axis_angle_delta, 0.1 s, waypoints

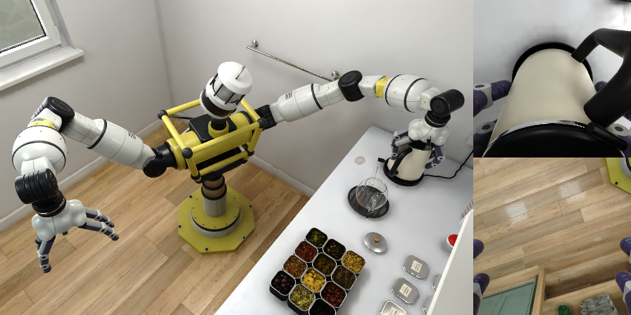R 448 -754 146, 0 0 -100, 0 100 0, 202, tips 29 -117 235, 29 116 235, -29 116 235, -29 -116 235. L 761 668 120, -8 9 -99, -80 -60 0, 123, tips 29 75 235, 29 -73 235, -29 -72 235, -29 75 235. Camera 1221 -571 1196, -59 36 -72, 52 85 0

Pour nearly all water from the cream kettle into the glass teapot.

right position: 0.1 0.0 -0.1
left position: -0.1 -0.1 0.0; gripper: 10.8; thumb: 0.0 -0.9 0.0; index: 0.0 -0.2 0.0; middle: 0.0 -0.1 0.0; ring: 0.0 0.1 0.0
